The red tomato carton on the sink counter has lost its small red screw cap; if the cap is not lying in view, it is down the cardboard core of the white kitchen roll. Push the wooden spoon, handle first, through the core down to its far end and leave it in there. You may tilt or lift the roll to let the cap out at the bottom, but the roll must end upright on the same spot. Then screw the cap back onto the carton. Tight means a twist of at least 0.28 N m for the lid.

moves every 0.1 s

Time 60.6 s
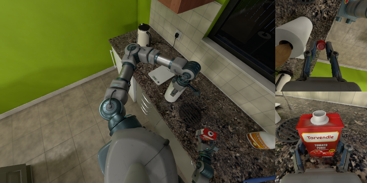C562 R617699269543528586589500455073e549692157 L559649325499600500435500424026e493609368

L526517455500481499500
L526517456500482499500
L526517456500482499500
L527516456500480499500
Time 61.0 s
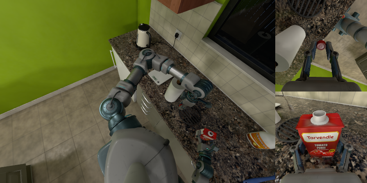C562 R617699269543528586589500455073e549692157 L571658306498600501459500409026e512612361

L528515456500478498500
L530513457500476498500
L533511459499473499500
L537509461499468499500
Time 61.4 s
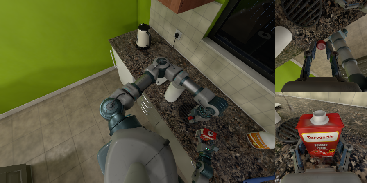C562 R617699269543528586589500455073e549692157 L585664288498600500496500400026e530614348

L540506464500465498500
L543501468500461498500
L545498471500457499500
L547498472500455499500
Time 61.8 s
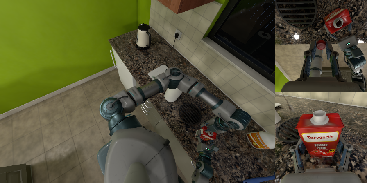C562 R617699269543528586589500455073e549692157 L605665275498600500554501416026e545615330

L545500475501457498500
L531510483500469498500
L516519491500483498500
L506520498
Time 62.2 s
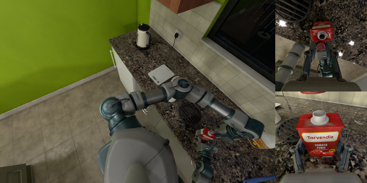C562 R616699270543528586590500455073e549692158 L616670269499600500582501443026e552616316

L501515501499498499500
L499508501
hold
hold
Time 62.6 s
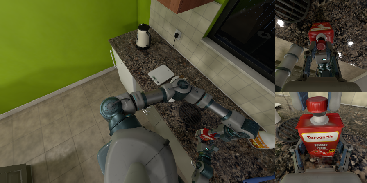C562 R616699270543528586590500455073e548692158 L617674269500600500583500444026e552619316

hold
hold
L498498502
L497498502
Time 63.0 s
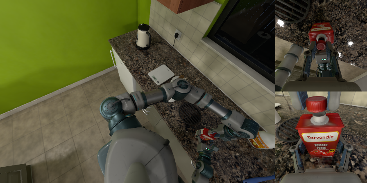C562 R616699270543528586590500455073e548692158 L617674269500600499583500444026e551619316

hold
hold
L499499501
hold
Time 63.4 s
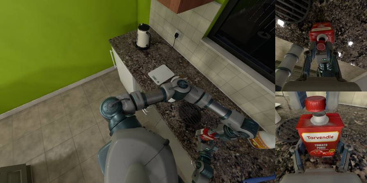C562 R616699270543528586589500455073e548692158 L616674270500600499583500444026e551619316

L499499500500495500500
R499500500 L499500500501485500500
R499499500 L500500501501473500500
L500501502501462500500
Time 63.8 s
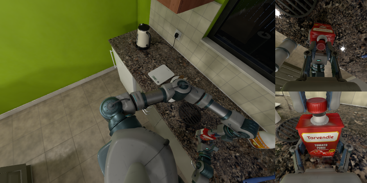C562 R616699269543529586589500455073e548692158 L617674270500600500596501471026e551619316

L500501501500457500500
L501501501500456499500
L501501501501460499500
L500501501501469500500
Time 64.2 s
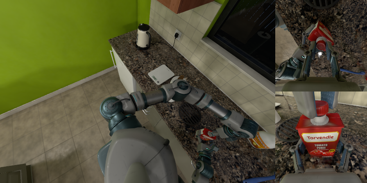C562 R616699269543529586589500455073e548692158 L618676270500600500595500532026e552620315

L499500501500481500500
L499499501500492500500
hold
hold
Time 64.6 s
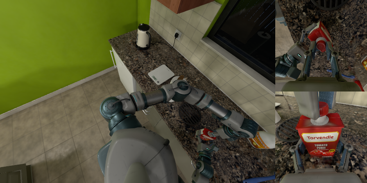C562 R616699269543529586589500455073e548692158 L618676270499600500590500543026e552620315

L498499500
L498501499
L499502500
L499502500
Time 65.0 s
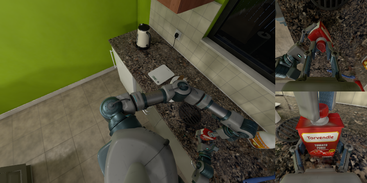C562 R617699269543529586589500455073e549692158 L618676270500600501591500542026e552620315

L499503500
L499504500
hold
hold
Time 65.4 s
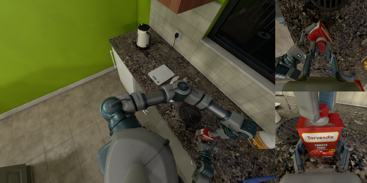C562 R617699269543529586589500455073e549692158 L619676270500600501591500543026e552620314

L499502500
L499499501
hold
L499499501
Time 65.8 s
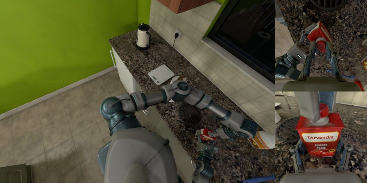C562 R617699269543529586589500455073e549692158 L618677270499600500591500542026e552620314

hold
L497498500
L498499500
L500499500
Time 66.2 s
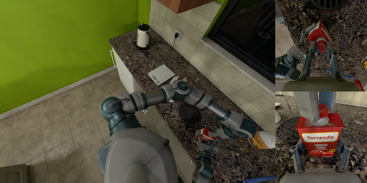C562 R617699269543529586589500455073e549692158 L618677270500600500591500542026e552621315

L499501499
L498503500
hold
hold
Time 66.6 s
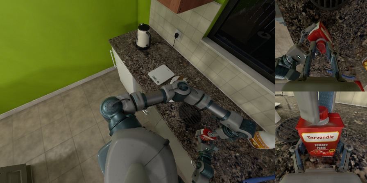C562 R617699269543529586589500455073e549693158 L618678270500600500591500542026e552621315

hold
L499500500500513500500
L498500500500527500500
L498500500500540500500
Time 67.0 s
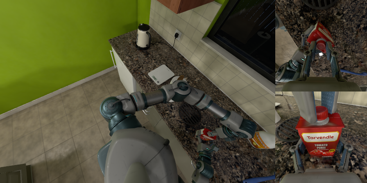C562 R617699269543529586589500455073e548693158 L618678270500600501599500517026e552621315

L498501500499549500500
L498501500499553500500
L498501500500554500500
L498501500500554500500
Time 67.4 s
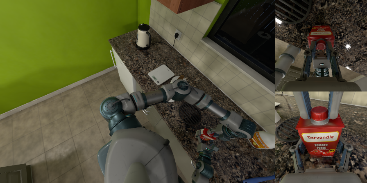C562 R617699269543529586589500455073e548693158 L618678270501600501581500442026e552620315

L498500500499554500500
L498501501499554501500
L498501500500554500500
L498501500500553500500
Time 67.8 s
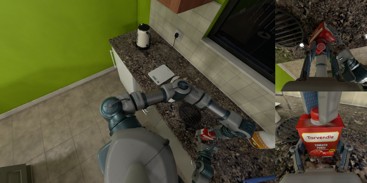C562 R617699269543529586589500455073e548693158 L618678270501600501514500401026e552619316

L498501501499553501500
L498501501499553501500
L498501501500554500500
L498501501500554500500
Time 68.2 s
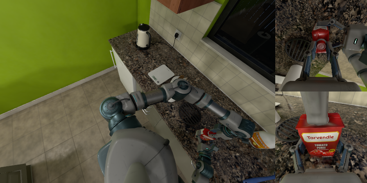C562 R617699269543529586589500455073e548693158 L618678271501600500439501421026e552619316

L498501501499553501500
L499501501499553501500
L499501501500554501500
L499501501500553500500
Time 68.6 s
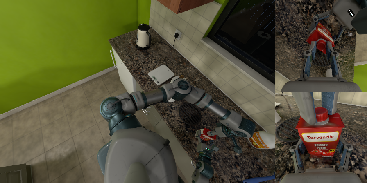C562 R617699269543529586589500455073e549693158 L618678271501600500401500489026e552619316

L498501501499553500500
L499501501499554501500
L499501501500554501500
L499501500500553500500
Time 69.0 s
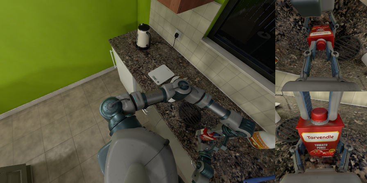C562 R617699269543529586589500455073e549693158 L618678271500600499423501564026e552618315

L498501500500552500500
L498501500500548500500
L499500500500543501500
R498499501500499500507 L499500500500541501500
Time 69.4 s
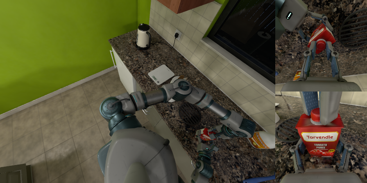C562 R617699269544529585589500454073e547693159 L618678270499600500479500598027e552618315

L499500500500538500500
L498500500500525499500
hold
hold
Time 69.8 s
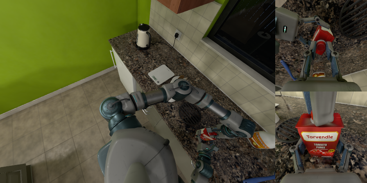C562 R617699269545529585588501453073e547693159 L618678271499600500506500600026e552618315

L500500499500502500500
hold
hold
hold
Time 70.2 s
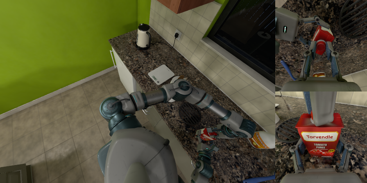C562 R617699269545529585588501453073e547693159 L618678271499600500507500600026e552618314

L500500500500501499524
hold
hold
hold
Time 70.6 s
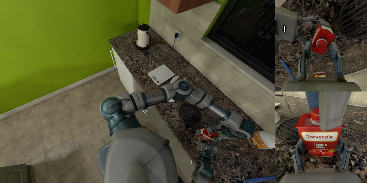C562 R616699270543529585589500455073e548693158 L618679270500600500508500600050e552618315

L497492501
L497480501
L498472504497500498505
L497469509492498493500
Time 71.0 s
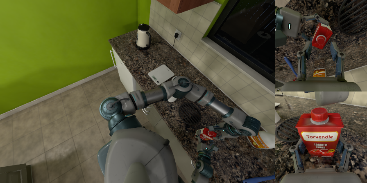C562 R616699270543529585589500455073e547693159 L618670272502600497507503600054e551615317

R502495500 L495474515489497489510
R507488498 L494482517487497488500
R521485495500504500500 L495488516487497488505
R538490490500509500500 L495490515487496488500
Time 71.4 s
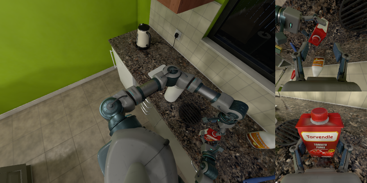C562 R624696268546530583587500451073e550693159 L616663278522596480505520598066e542615334

R549495487500512500500 L495490515487497488506
R552497486500512500500 L496490515486497489500
R553497486500513499500e517503520 L496490515486497489505
R553497486500513499500 L495490515486497488500
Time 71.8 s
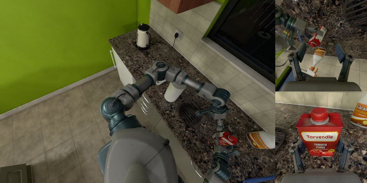C562 R647696262561530574577500436073e557695166 L615659285539584463505538592077e529622348

R552497485500513500500 L495490514488498489503
R552497485500514500500 L495492511490498492500
R547498487500513499500 L497494506494499496500
R537500489500510499500 L498497502497500498500
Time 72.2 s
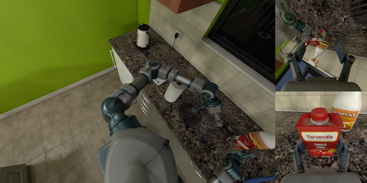C562 R669696256573530562565500424073e564696177 L614657289548575454507548587080e520628354

R525503492500506499500
R514507495 L498499499500500500500
R506506497500501500523
R501502499
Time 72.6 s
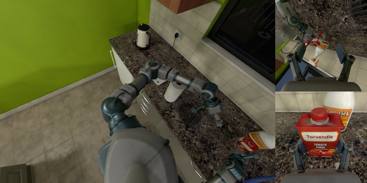C562 R675700255575530559562500421076e568695180 L614657289549574454508549587080e520628355

hold
hold
R498499500
hold
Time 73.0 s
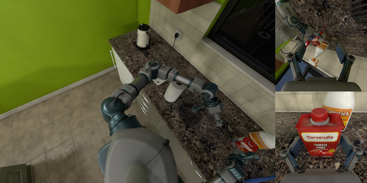C562 R675700255575530559562500421096e568695180 L614657289549574454508549587080e520628354

R494497497
R487493492
R480488486
R473482482e483500481
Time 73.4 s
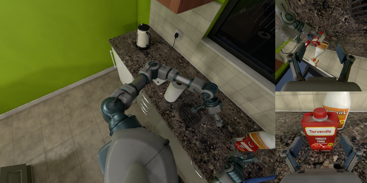C562 R669697250575530559561500421096e564696177 L614657289548574454508549587080e520628354

R473477482498500503500
R478472486494499507500
R484469490492499510500
R489468494491500512500
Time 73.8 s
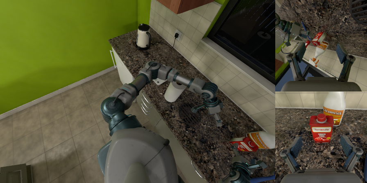C562 R662687244572541556562500421096e563695171 L614657289549574454508549587080e520628355

R492472495492500511500
R494478496494500508500
R495485497496500505500 L498498500
hold
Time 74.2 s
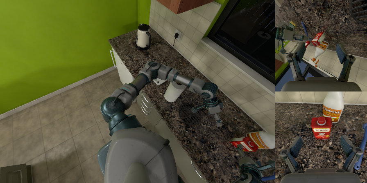C562 R659677242566554551561500421096e572692171 L614657289548574454508549587080e520628355

hold
hold
hold
hold
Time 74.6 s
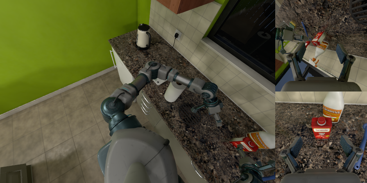C562 R659677242566555551561500421096e573692171 L614657289548574454508549587080e520628355

R498497502
hold
hold
hold
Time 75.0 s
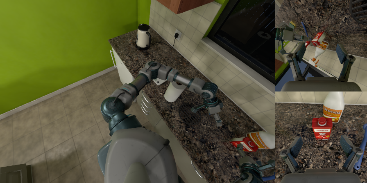C562 R659677243566555551561500421096e573692172 L614657289548574454508549587080e520628355

hold
hold
hold
hold
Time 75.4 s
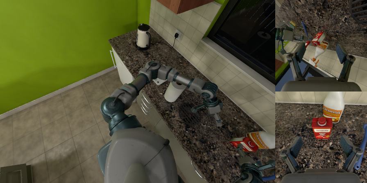C562 R659677243566555551561500421096e573692172 L614657289548574454508549587080e520628355

hold
hold
hold
hold
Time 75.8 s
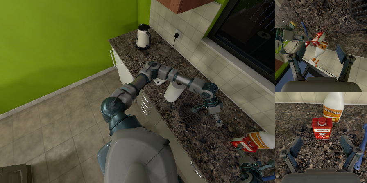C562 R659677243566555551561500421096e573692172 L614657289548574454508549587080e520628355

hold
hold
hold
hold
